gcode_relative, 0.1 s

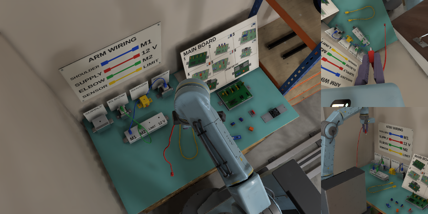R 76 -383 500, 2 0 -100, 35 94 1, 12. Base. Camera 267 -184 1306, -18 -33 -93, -87 50 -1

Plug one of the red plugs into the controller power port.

G91 G1 X0.0 Y0.0 Z0.0 A0.0 B0.0 C0.0 S0.0
